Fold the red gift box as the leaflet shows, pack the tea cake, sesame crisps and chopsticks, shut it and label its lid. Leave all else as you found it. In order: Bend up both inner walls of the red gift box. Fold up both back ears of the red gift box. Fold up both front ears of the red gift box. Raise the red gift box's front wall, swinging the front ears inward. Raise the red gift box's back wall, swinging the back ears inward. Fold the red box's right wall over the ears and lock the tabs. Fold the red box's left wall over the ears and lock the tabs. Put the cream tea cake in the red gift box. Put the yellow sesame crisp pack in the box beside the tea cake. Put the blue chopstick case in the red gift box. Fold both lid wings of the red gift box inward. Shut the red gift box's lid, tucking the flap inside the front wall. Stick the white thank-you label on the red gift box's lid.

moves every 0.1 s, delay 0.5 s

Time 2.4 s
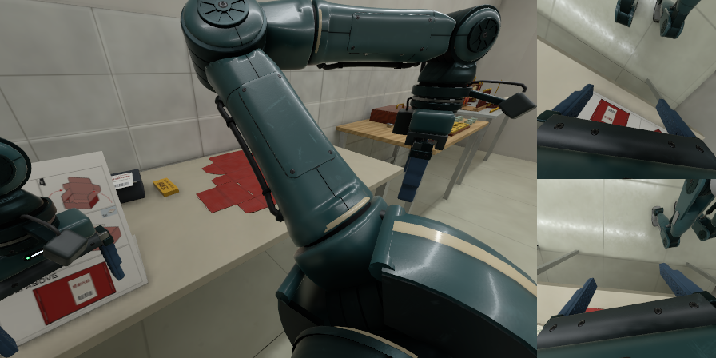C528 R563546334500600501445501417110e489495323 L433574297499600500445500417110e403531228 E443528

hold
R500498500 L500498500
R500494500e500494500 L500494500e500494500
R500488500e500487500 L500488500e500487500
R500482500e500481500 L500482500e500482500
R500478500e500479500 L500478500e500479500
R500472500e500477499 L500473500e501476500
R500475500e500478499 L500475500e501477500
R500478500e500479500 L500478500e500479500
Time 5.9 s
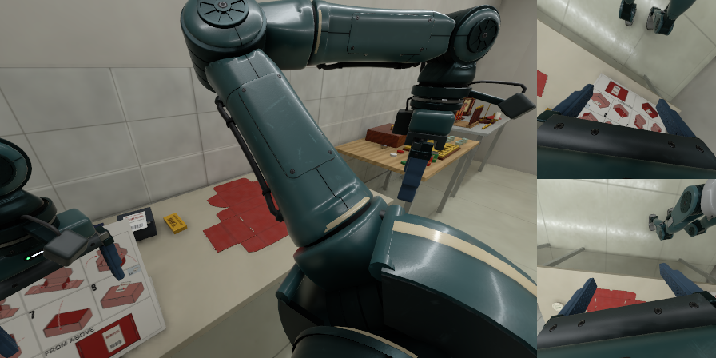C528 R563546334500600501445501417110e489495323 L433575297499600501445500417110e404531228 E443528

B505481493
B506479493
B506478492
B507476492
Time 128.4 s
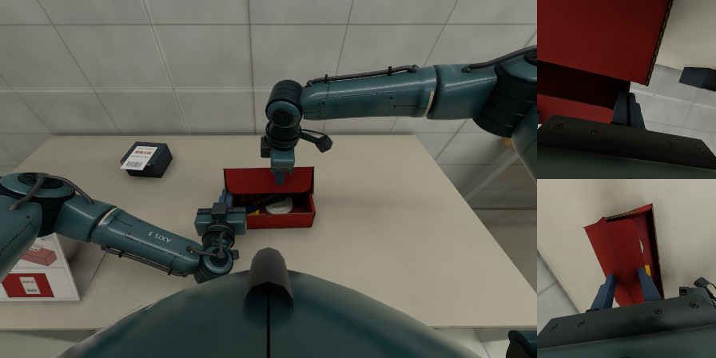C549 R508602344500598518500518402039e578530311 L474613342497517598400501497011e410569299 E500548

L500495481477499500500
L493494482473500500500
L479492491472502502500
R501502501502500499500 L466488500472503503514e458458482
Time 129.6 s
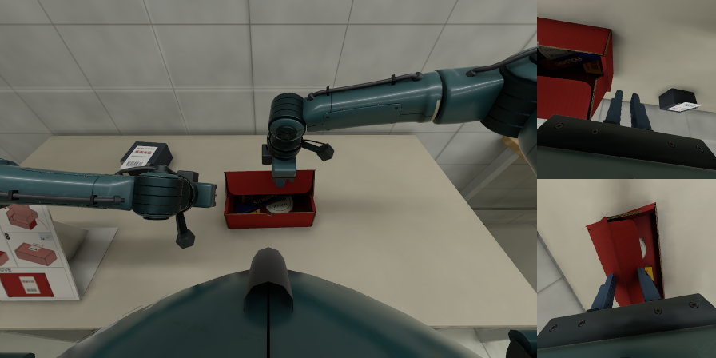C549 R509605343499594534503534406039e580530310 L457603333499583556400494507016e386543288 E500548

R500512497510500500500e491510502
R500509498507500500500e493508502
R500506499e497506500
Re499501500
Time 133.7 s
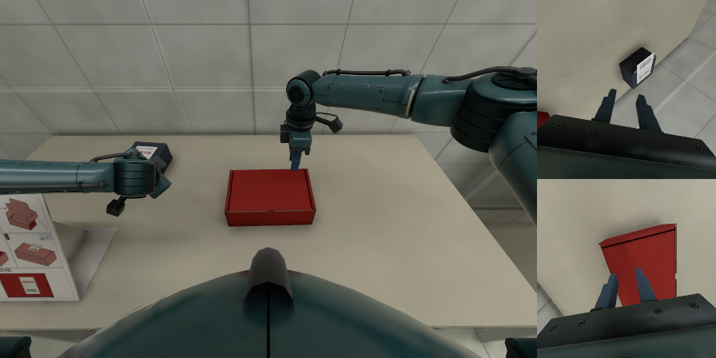C549 R519608360499600500503500400030e575537312 L423602352462561569441426533036e381539283 E500548

B499480500
B499473500
B499469500
B499468500
B499468500
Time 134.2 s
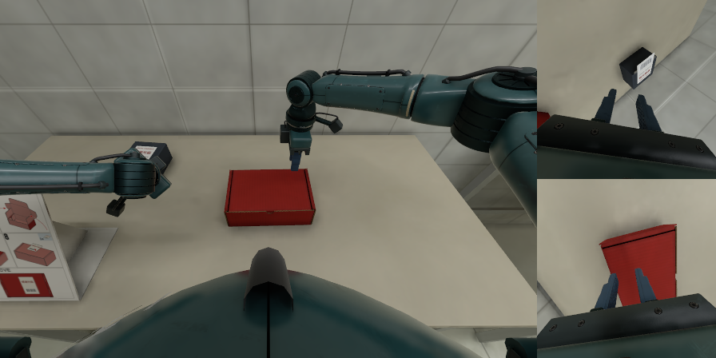C549 R519608360500600500503500400030e576537312 L423603352462562569440427533036e382539283 E500548

B499472500
B499477500
B499485500
B500492500
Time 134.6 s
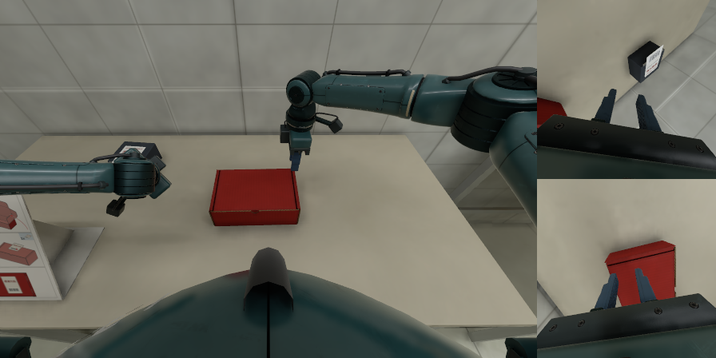C549 R519608360500600500503500400030e576537312 L423603352462562569441427533036e382539283 E500548

hold
hold
hold
hold
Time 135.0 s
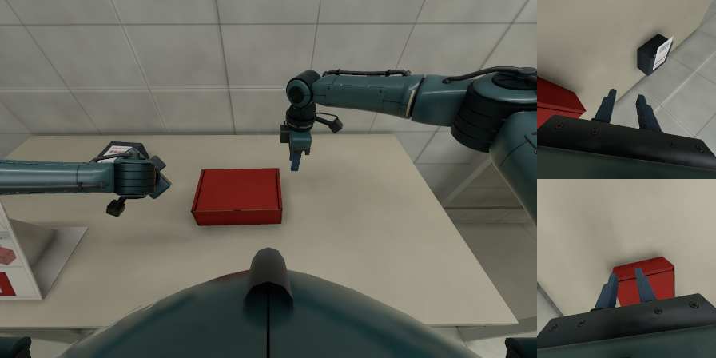C549 R519608360499600500503500400030e575537312 L422602352462562569441427533036e381539283 E500548

hold
L482501505502503504500
L463502511504505509500
L448503515506507513500
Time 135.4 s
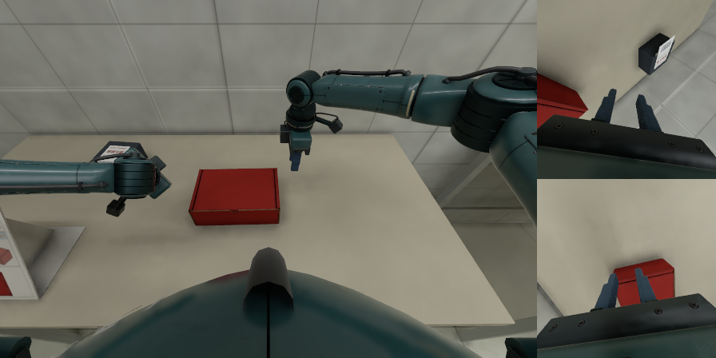C549 R519608360500600500503500400030e576537312 L423603352462562569441427533036e382539283 E500548

L444503517507509515500
L442503517507509515500
L442503516507509515500
L441503517507509515500e491510477
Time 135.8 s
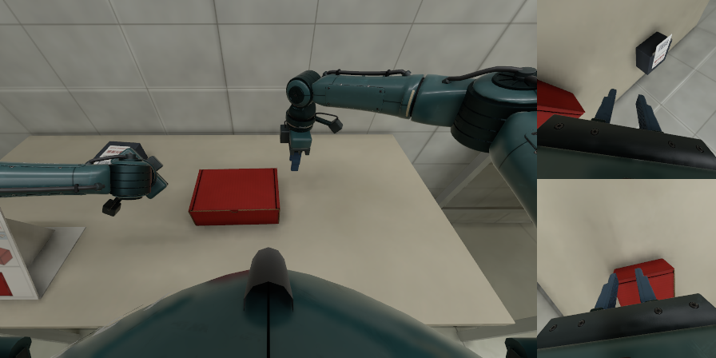C549 R519608360499600500503500400030e575537312 L415603354461557572446422533036e379539279 E500548

L443504516506508515500e494511483
L452503513505507512500e497506491
L466501510504505509500e499504496
L482500506503503505500e500503499
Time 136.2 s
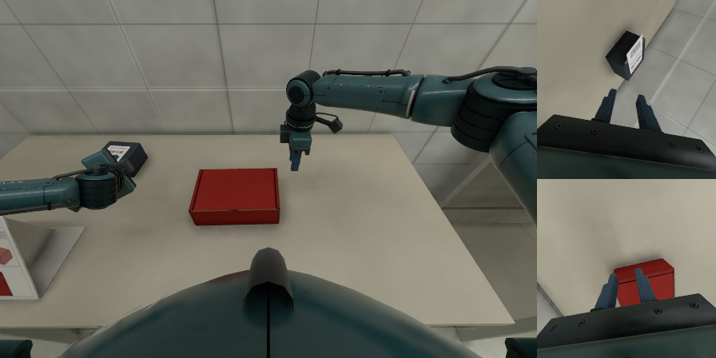C549 R519608360499600500503500400030e576537312 L391604362460541582469410529036e373541267 E500548

hold
L500500500
hold
L500501500
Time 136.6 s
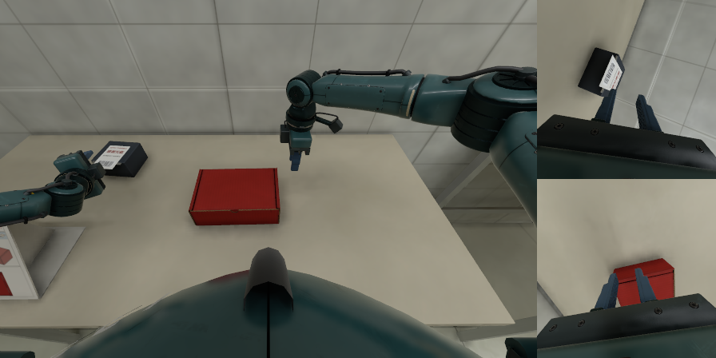C549 R519608360500600500503500400030e576537312 L371605367462527588488404525036e371544262 E500548

L500510500
L500521501
L499530502
L497533505500501500490
L494528512
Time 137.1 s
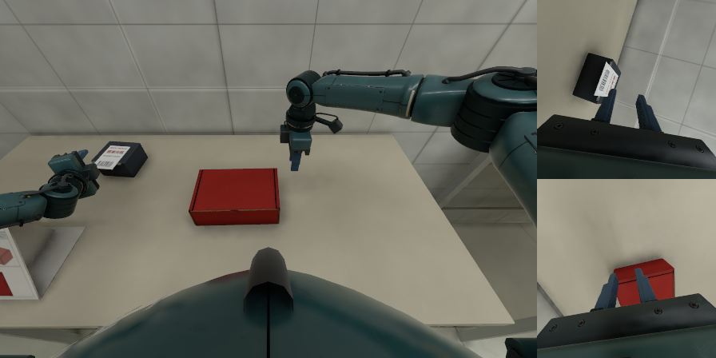C549 R519608360500600500503500400030e575537312 L370605368463526589490403524036e371545262 E500548

L492520519
L493511519
L494504514
hold
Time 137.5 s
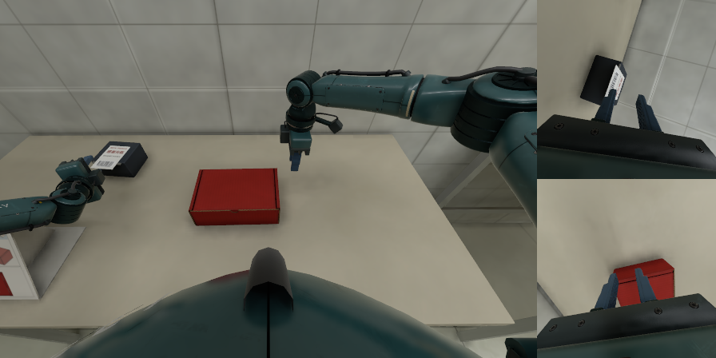C549 R519608360500600500503500400030e575537312 L369615368463526589490403524035e374550268 E500548

L499500502
hold
L500500500500500500474
hold
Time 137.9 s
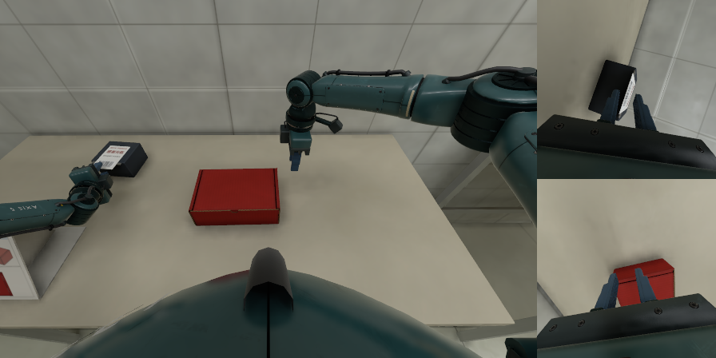C549 R519608360500600500503500400030e575537312 L367622375464526590490403524026e378555274 E500548

hold
hold
hold
hold
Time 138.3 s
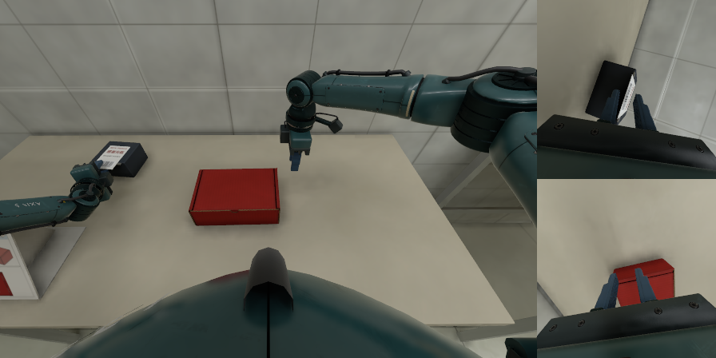C549 R519608360500600500503500400030e575537312 L366622377463526589490403524025e378555275 E500548

hold
hold
L500502500499499498500
hold
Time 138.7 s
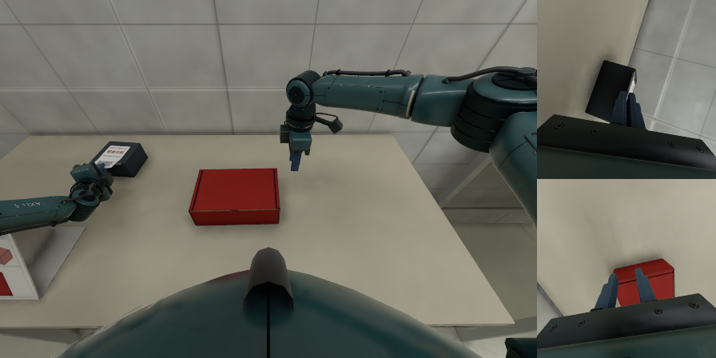C549 R519608360499600500503500400030e575537312 L366622377463525590491403523003e378555275 E500548

hold
L500494499e497492498
L501486497e494487495
L503476492
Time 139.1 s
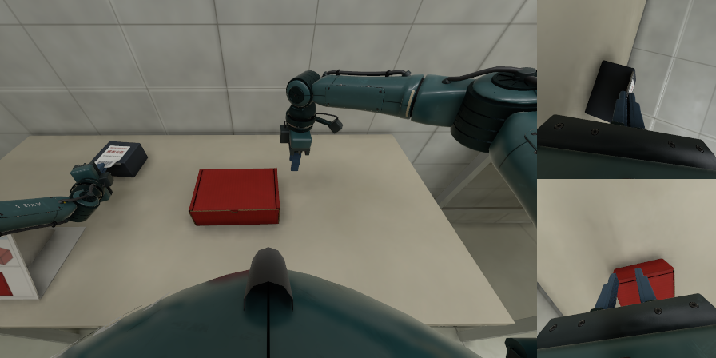C549 R519608360499600500503500400030e575537312 L366622377463524590492403523002e378555275 E500548

L505467490
L508463493
L514465496500500500500
L530475494499499501500
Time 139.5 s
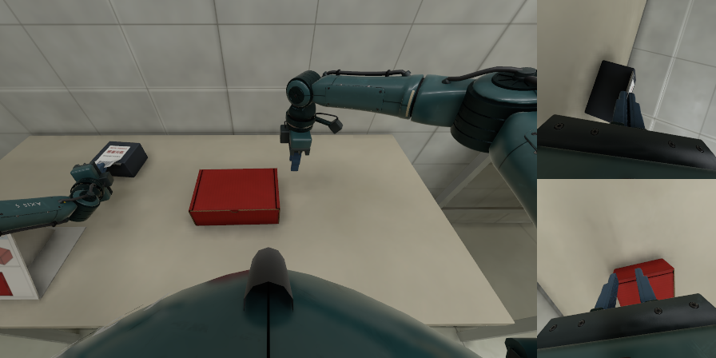C549 R519608360500600500503500400030e576537312 L366620376463525589491403524000e377552274 E500548

L547488490498499502500e502494506
L556497488498499502500
L558499487498499502500
L556501487498499502500
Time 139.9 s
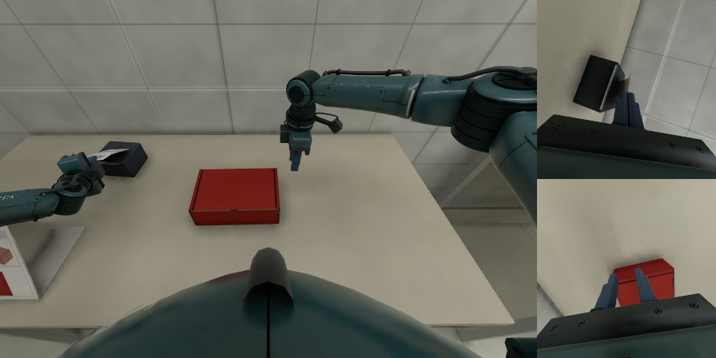C549 R519608360500600500503500400030e576537312 L369607373463526589490403524000e372545266 E500548

L556500488498499502500e517505529
L557500487498498502500e520505532
L556500487498498502500e522507532
L556501487e528510534
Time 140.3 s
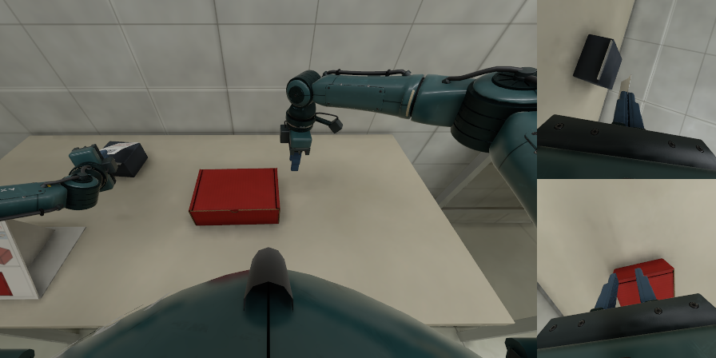C549 R519608360500600500503500400030e575537312 L388602368461527588492404526000e374544270 E500548

L556500488498499502500
L556499488498498502500
L556500487498498502500
L557500487498499502500e544515530
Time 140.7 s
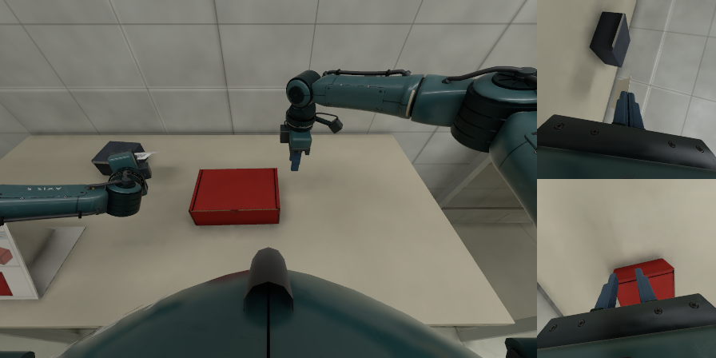C549 R519608360500600500503500400030e575537312 L412602362458529586494405529000e382547282 E500548

L556500488498499502500e547512528
L557500488498499502500
L556501488498499501500e555508522
L551501489498499501500e563483525
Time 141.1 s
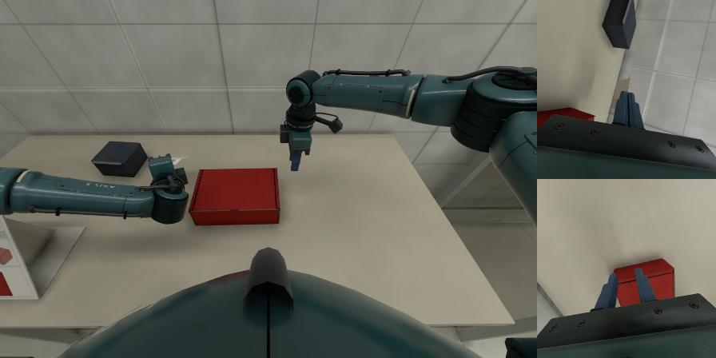C549 R519608360500600500503500400030e575537312 L436602357456530584495405532000e397553296 E500548

L544499490499499502500e565468522
L539498491499498502500e559469515
L534500492e549483506
L526500494e533490502
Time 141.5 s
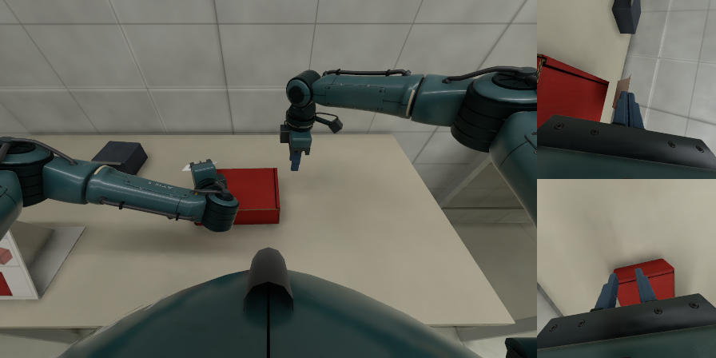C549 R519608360500600500503500400030e575537312 L460602351453532583498406535000e418558307 E500548

L514499497499500500500e519495500
Le505498500
hold
hold
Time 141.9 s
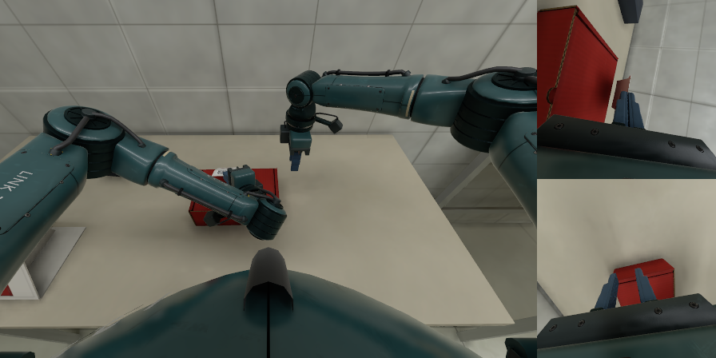C549 R519608360500600500503500400030e575537312 L478602347451532581499407536000e442547313 E500548

hold
R486502499 L500511498
R472503499 L500521497
R459505499 L500525494
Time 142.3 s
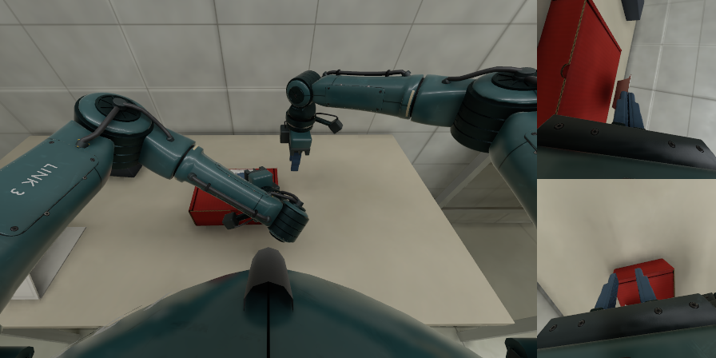C549 R519608360500600500503500400030e575537312 L483602346451533581499407537000e447546313 E500548

R454505499 L500523493
R452506498 L500520492
R453507498e452507500 L500518493
R456513499e453510496 L500515495
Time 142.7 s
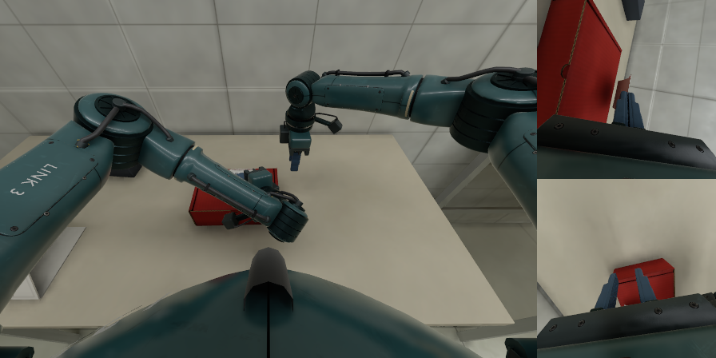C549 R515609359499600500503500400030e571538313 L483605345451533581499407537000e447549313 E500548

R461520499500500500500e454515492 L500511497e504505499
R473522499
R485519500 L500501500500500500513
R494518500
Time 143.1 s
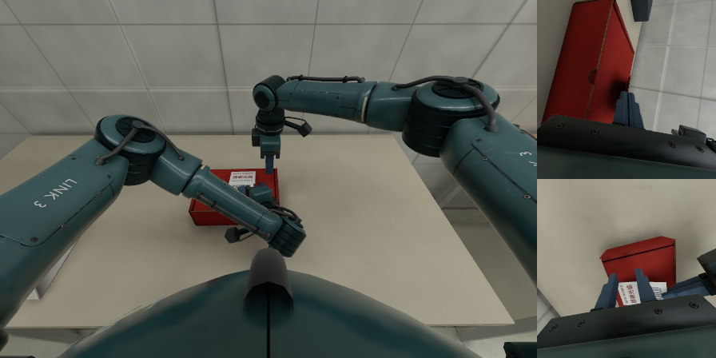C549 R496611359500600500503500400030e553542313 L483615342451533581499407537000e449555312 E500548

R498517500
R500511500
hold
hold
